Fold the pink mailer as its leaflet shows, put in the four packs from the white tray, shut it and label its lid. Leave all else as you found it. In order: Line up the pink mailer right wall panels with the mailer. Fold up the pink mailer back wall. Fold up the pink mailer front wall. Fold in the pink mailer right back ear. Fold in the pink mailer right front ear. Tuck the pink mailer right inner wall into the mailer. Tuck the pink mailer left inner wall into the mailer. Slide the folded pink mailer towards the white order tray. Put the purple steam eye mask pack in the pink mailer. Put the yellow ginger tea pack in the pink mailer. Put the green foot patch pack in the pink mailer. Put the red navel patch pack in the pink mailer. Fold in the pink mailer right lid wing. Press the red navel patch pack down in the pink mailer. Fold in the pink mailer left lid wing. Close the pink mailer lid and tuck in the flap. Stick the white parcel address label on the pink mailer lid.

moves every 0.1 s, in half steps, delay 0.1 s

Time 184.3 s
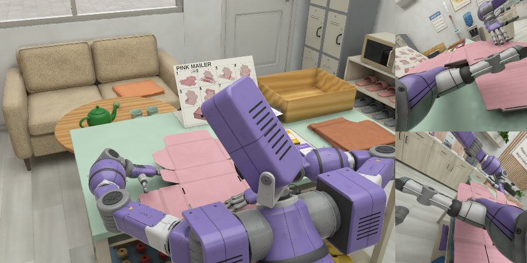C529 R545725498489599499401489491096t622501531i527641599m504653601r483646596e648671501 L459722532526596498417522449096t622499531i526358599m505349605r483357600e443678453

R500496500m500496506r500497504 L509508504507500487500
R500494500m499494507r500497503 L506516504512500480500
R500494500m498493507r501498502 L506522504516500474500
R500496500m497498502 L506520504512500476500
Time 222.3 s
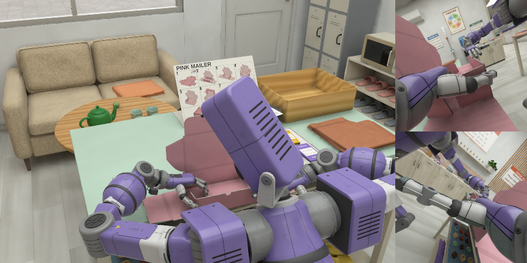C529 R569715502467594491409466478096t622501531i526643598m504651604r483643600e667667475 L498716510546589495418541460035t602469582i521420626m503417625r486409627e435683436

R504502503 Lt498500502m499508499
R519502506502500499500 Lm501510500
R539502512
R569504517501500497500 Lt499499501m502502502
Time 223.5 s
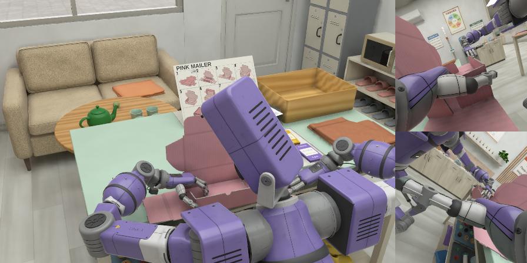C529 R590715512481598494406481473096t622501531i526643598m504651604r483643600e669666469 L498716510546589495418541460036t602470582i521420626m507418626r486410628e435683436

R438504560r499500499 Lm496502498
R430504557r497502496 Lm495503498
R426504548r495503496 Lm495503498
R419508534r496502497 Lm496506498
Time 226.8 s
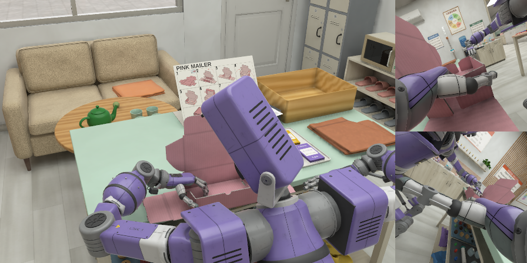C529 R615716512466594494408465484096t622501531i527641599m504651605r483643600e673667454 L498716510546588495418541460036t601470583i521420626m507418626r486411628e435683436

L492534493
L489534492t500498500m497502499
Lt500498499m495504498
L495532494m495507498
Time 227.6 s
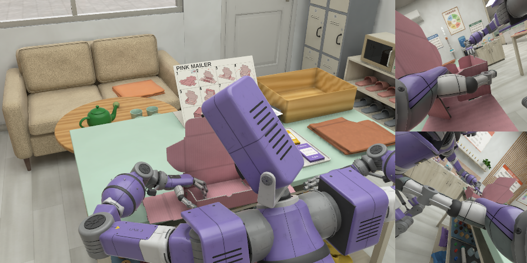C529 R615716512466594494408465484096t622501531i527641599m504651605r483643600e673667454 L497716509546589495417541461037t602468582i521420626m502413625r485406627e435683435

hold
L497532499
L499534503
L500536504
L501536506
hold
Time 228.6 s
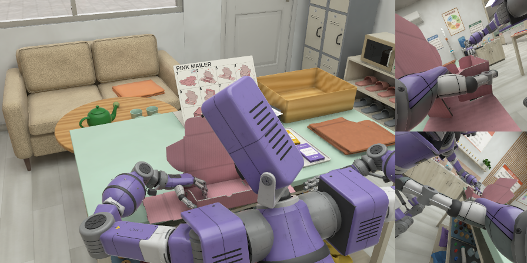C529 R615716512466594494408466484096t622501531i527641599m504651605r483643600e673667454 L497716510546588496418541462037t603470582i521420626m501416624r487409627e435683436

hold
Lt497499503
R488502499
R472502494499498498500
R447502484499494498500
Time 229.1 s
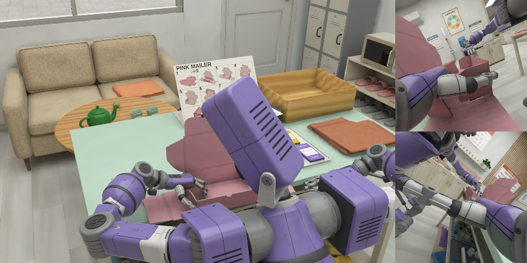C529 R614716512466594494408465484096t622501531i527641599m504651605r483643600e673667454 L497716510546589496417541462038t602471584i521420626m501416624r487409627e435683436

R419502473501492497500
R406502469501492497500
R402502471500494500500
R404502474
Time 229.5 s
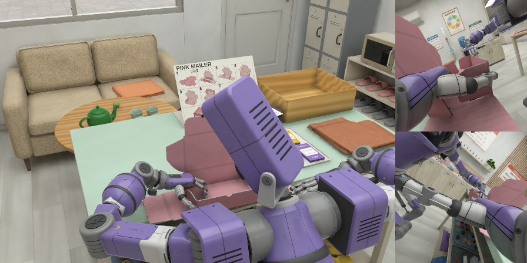C529 R599716506468595493408468479096t622501531i527641599m504651605r483643600e672666457 L497716510546589496417541462038t601471584i521420626m501416624r487409627e435683436

R409504479499498503500
R410504481
R412504481499500503500
R429500493
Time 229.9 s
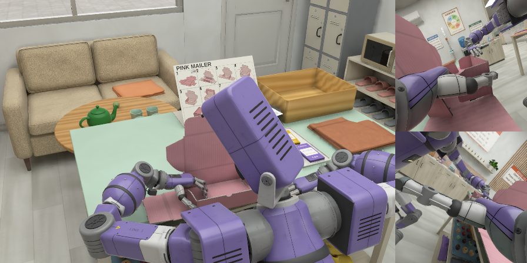C529 R580717500468594492408467477096t622501531i527641599m504651605r483643600e670666465 L497716510546589496417541462038t601471584i521420626m501416624r487409627e435683436

R457494513
R476492523
R488496524
R493498517
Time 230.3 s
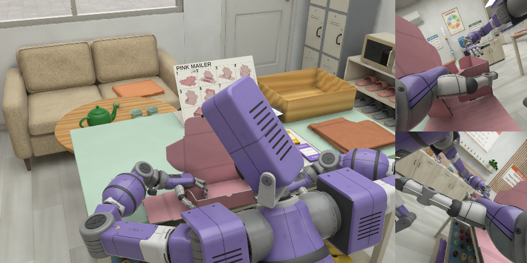C529 R570715500467594492409466478096t622501531i527641599m504651605r483643600e667667474 L497716510546589496417541462038t601471584i521420626m501416624r487409627e435683436

R496500511r499500500 Lt501497498
Rr498500500 Lt502497497
Rr497501499
Rr497501499 Lt500497500
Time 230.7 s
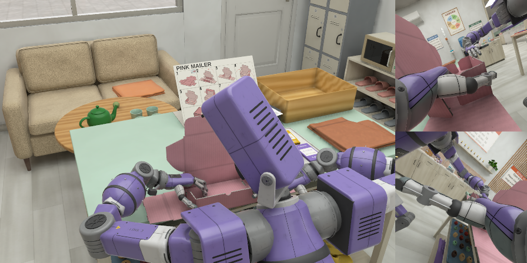C529 R569715502467594492409466477096t622501531i527641599m504651605r483642600e667667475 L497716510546589496417541462036t601469583i521420626m501417624r487409627e435683436

Rr497501499
hold
Rr499501499 Lt499497501
Rr500500499 Lt498496501
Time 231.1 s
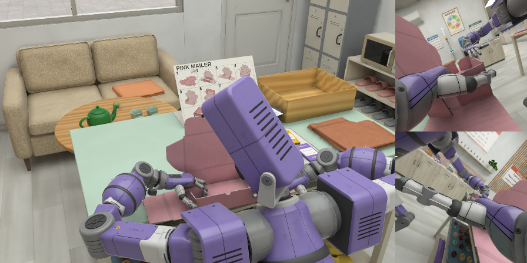C529 R569715502467594492409466477096t622501531i527641599m504651605r481643600e667667475 L497716510546589496417541462033t602467583i521420626m501417624r487409627e435683436

Rr501502497 Lt498495501
R500502504498500501500r502502497 Lt498495500
Rr503501498
Rr501499501
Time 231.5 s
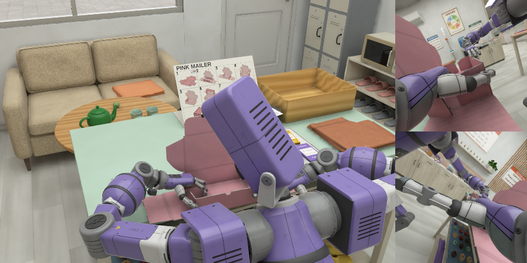C529 R569715502467594492409466477096t622501531i527641599m504651605r483645597e667667475 L497716510546589496417541462032t601465583i521420626m501416624r487409627e435683436

Rr499499502
Rr499499502
Rr499499502
hold
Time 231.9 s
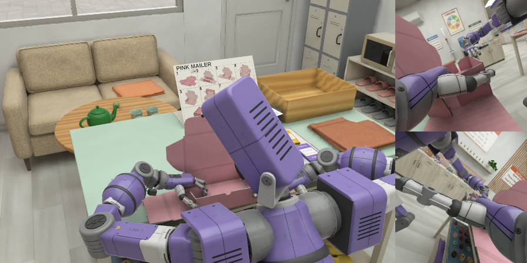C529 R569715502467594492409466478096t622501531i527641599m504651605r483643599e667667475 L497716510546589496417542462032t601465583i521420626m501416624r487409627e435683436

hold
hold
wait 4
R516502505
R538504510
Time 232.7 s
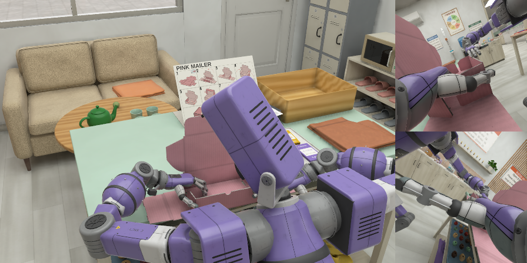C529 R569715502467594492409466477096t622501531i527641599m504651605r483643600e667667475 L497716510546589496417542462032t601465583i521420626m501416624r487409627e435683436

R569504512499500498500e520500450
R595506515e522502437
R606506516501500497500e520500432
R610510519e515500441
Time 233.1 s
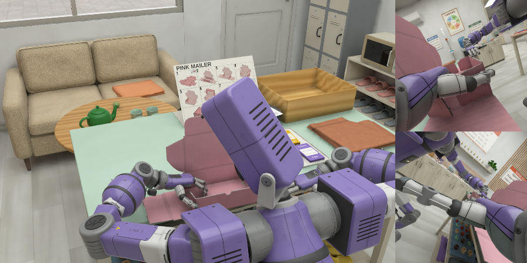C529 R585715504467594492409466477096t622501531i527641599m504651605r483643600e670667466 L497716510546589496417542462032t601465583i521420626m501416624r487409627e435684436

R608518524497504499500
R603526531497508504500
R583544532498508505500
R558562531496506506500
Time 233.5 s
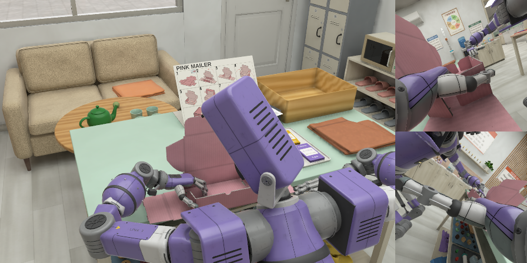C529 R607719509465593494409464481096t622501531i527641599m504651605r483643600e673667456 L497716510546588496417542462032t601465583i521420626m501416624r487409627e435684436

R530580529497504508500
R505586527498504510500
R471562528497502508500
R445530532498500505500
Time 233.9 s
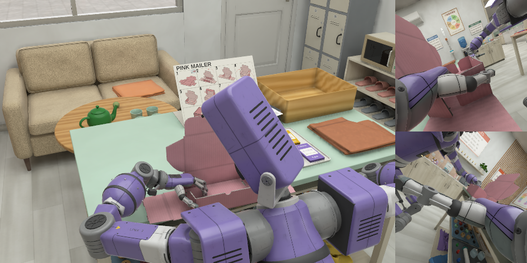C529 R612735514458590493411457484096t622501531i527641599m504651605r483643600e671668462 L497716510546589496417542462032t601465583i521420626m501416624r487409627e435684436

R434508533500500504500
R437494527499500503500
R456466515499500498500
R473440505501500493500
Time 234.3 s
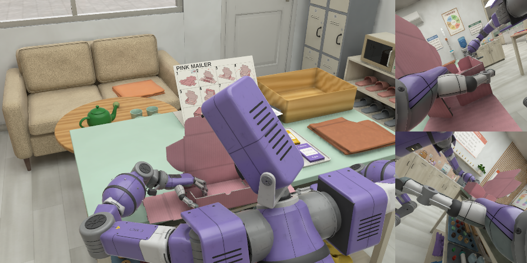C529 R599735519455589492412454484096t622501531i527641599m504651605r483643600e668669472 L497716510546588496417542462032t601465583i521420626m501416624r487409627e435684436

R475436495503502487500r500500499
R462446490504502485500
R443462484503500483500m500502498
R430474481503500483500m499503497
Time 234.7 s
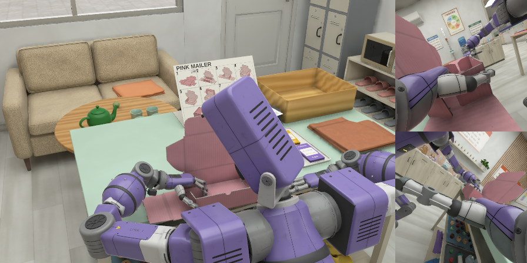C529 R593723517464593494408463484096t622501531i527641599m505649606r483643600e669668469 L497716510546588496417542462032t601465583i521420626m501416624r487409627e435684436

R431478483502500486500m499505495
R438476489500500491500m499506493
R457482495m499507492
R478492500m500507491
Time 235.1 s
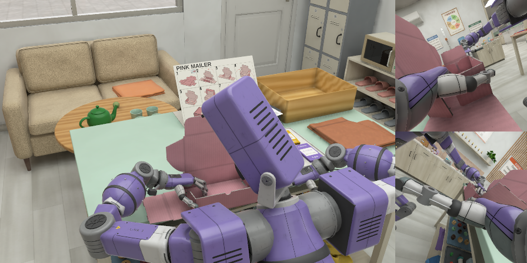C529 R580718513473596495405473484096t622501531i527641599m504651605r483643599e668667473 L497716510546589496417542462032t601465583i521420626m501416624r487409627e435684436

R503500505
R526506512m501503495
R562514520499500503500m501499501e511504472
R589516529499498507500m502495506e514506466
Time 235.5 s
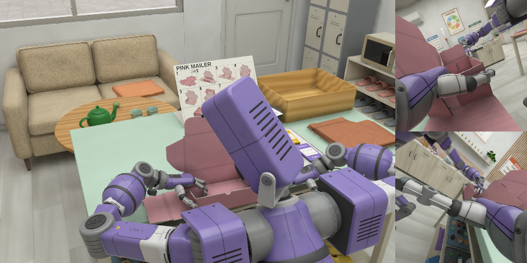C529 R583718514472596495405472484096t622501531i527641599m504655599r483643599e668667473 L497716510546589496417542462032t601465583i521420626m501416624r487409627e435684436

R603510540497500513500m501493508e510508470 Le506506508
R597496550496500515500m500496505
R568472560496494518500m499500501
R537452564494490519500m499502499
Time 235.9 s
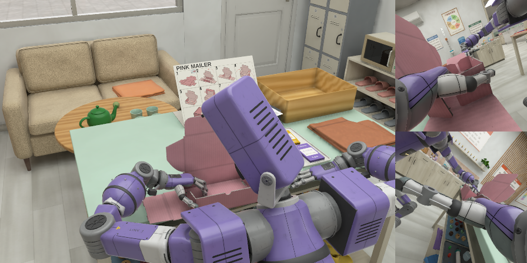C529 R602717522463593494409462484096t622501531i527641599m505649606r483643599e670668467 L497716510546589496417542462032t601465583i521420626m501416624r487409627e435684436

R513450556496490513500m499501499
R503462541497492508500
R498480523m500500499
hold
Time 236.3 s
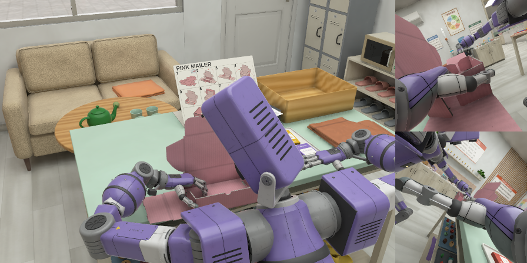C529 R605708532455588489414453479096t622501531i527641599m504651605r483643599e666668477 L497716510546589496417542462032t601465583i521420626m501416624r487409627e435684436

R498502505500500500500
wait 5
R498504505
hold
hold
hold
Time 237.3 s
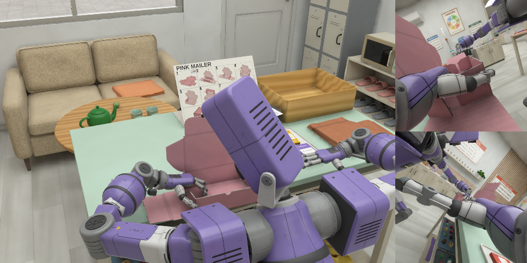C529 R605708532454588489414453478096t622501531i527641599m504651604r483643599e666667478 L497716510546589496417542462032t601465583i521420626m501416624r487409627e435684436

Ri498496505m500488511r502489510
Ri497496505r503489510
Ri497489510m499488510r502488510
Ri499489510m499487509r500487508
Ri501488509m498486508r497487508
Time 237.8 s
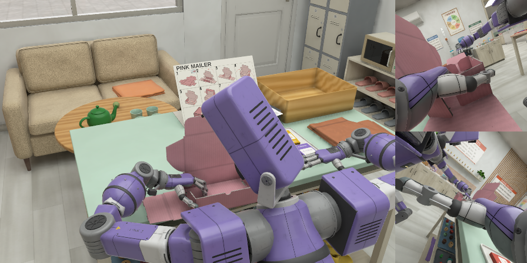C529 R605708532454588489414453478096t622501531i524636606m504639615r485632609e666667478 L497716510546589496417542462032t601465583i521420626m501416624r487409627e435684436

Ri504487508m497486507r494486507
Ri505487507m499486506r496486506
Ri503487506m500485505r499486505
Ri500486505m501485504r501486504
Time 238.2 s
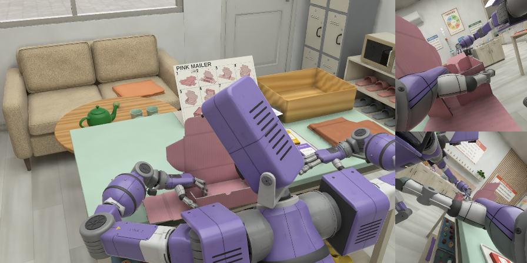C529 R605708532454588489414453478096t622501531i527619617m501621625r480614619e666667478 L497716510546589496417542462032t601465583i521420626m501416624r487409627e435684436

Ri499486505m501485504r502486503
Ri498486504m501485503r502486502
Ri498486503m501485502r502486502
R496504504i498486502m501485501r502486501
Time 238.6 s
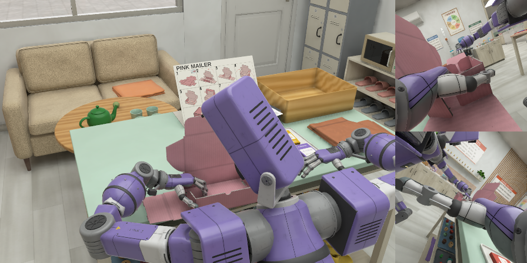C529 R605708532454588489414453478086t622501531i527601624m503602630r482596623e666667478 L497716510546589496417542462032t601465583i521420626m501416624r487409627e435684436

R482508509498498501500i498486501m500485500r502486500
R463514512498494501500i499486500m500485499r502486499
R436520519500492500500i499486499m500485498r502486498
R412524522500490500500i499486498m501485497r502486497
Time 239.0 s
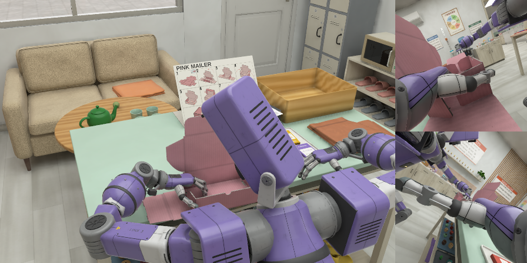C529 R602709533454588488415453477066t622501531i525583626m503582631r485578624e664667480 L497716510546589496417542462032t601465583i521420626m501416624r487409627e435684436

R403520517500492500500i498486497m501486496r502487496
R405514507i498487497m501486496r502487496
R413504497i498487496m500487495r501488495
R417496490i499487495m500487494r501488494
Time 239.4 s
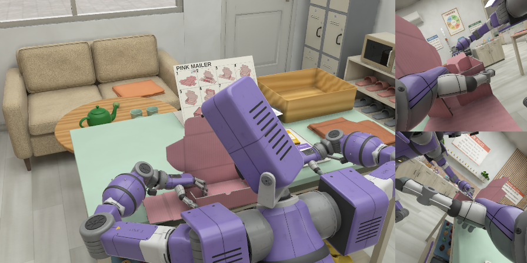C529 R583712535455588485416453472048t622501531i523565623m504563626r487560620e658668490 L497716510546589496417542462032t601465583i521420626m501416624r487409627e435684436

R426488486i499488494m501487493r501488494
R428486482i499488494m501488493r502489493e485490519
R430482481i499489493m501489492r502490492
R431478483i499489492m500489491r501491492
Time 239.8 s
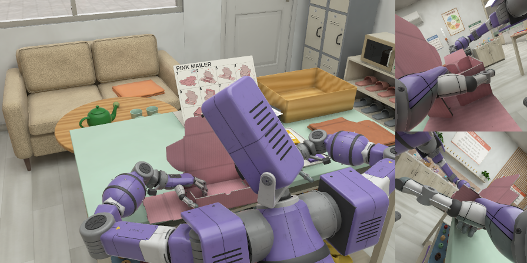C529 R566710531455588486416453473032t622501531i521549616m505547618r489545612e654667495 L497716510546589496417542462032t601465583i521420626m501416624r487409627e435684436

R436470483i498490492m501490491r501493493
R441460485i499491492m500491490r501496494
R449452488i499494493m499493491r500498495
R452448488i500497495m499498495r500499496e480476519
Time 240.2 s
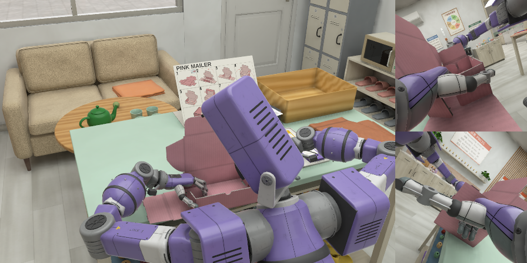C529 R553704527455588486416453473018t622501531i520535606m506532606r490535602e650665499 L497716510546589496417542462032t601465583i521420626m501416624r487409627e435684436

R446466487i500499496r500499496e475482522
R436486485i500499496e471500526
R431512483i500499496e464512531
R436532483i500499496e463520530 Le504502509
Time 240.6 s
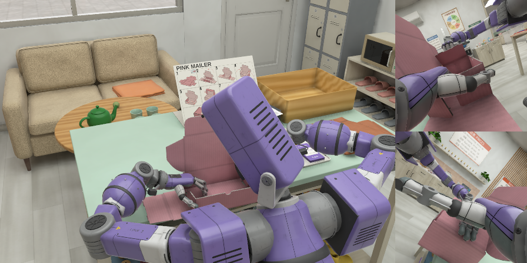C529 R542695524455588486416453473014t622501531i519532599m505528598r490534597e646662503 L497716510546589496417542462032t601465583i521420626m501417624r487409627e435684436

R446552487
R463564494
R484574499
R503570505m500501504
